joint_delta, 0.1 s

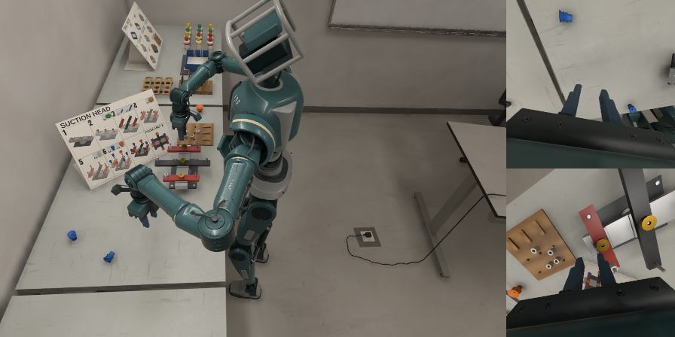R joints 74 32 -89 109 -106 87 76, 399 -87 978, 1 0 -100, -4 100 0, 25. L joints 113 94 -118 122 -94 86 -161, 321 412 1040, 0 0 -100, -16 -99 0, 34. Torso joints 505. Base. Camera -84 974 1970, 9 -69 -72, -97 -21 7

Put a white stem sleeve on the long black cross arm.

R478603506524494480519500 L500500500500500500500500 B500500500
